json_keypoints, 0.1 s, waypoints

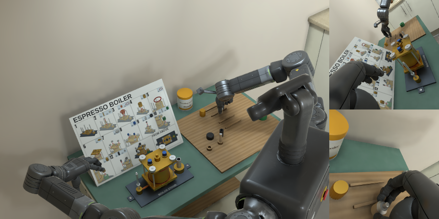R 467 -518 52, 0 0 -100, 42 -91 -1, 17, tips 16 30 124, 24 64 125, 6 62 125, -10 40 60, -21 40 54. L 596 194 209, -4 -28 -96, 10 95 -28, 96, tips 15 12 123, 21 -106 124, 4 -106 125, -13 -107 122, -28 -104 102. Base. Camera -147 727 1281, 45 -60 -66, -83 -56 -6
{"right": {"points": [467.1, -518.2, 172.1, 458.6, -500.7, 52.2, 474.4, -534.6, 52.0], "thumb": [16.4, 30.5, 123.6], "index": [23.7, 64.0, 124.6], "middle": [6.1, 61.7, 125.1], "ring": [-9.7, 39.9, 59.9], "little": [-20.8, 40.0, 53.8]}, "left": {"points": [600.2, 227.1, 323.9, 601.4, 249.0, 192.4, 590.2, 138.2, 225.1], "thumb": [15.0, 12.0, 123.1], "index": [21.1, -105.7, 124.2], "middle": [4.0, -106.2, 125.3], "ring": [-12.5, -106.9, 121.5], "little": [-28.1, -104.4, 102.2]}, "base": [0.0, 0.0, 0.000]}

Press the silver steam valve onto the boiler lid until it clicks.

{"right": {"points": [466.2, -517.7, 178.1, 461.7, -507.7, 58.1, 471.3, -527.6, 58.1], "thumb": [14.6, 43.5, 119.9], "index": [23.3, 58.9, 123.8], "middle": [5.4, 51.8, 121.6], "ring": [-10.6, 41.6, 56.4], "little": [-21.1, 41.0, 51.0]}, "left": {"points": [600.1, 226.9, 323.6, 601.1, 248.6, 192.1, 590.8, 137.8, 224.9]}, "base": [0.3, -0.1, 0.000]}
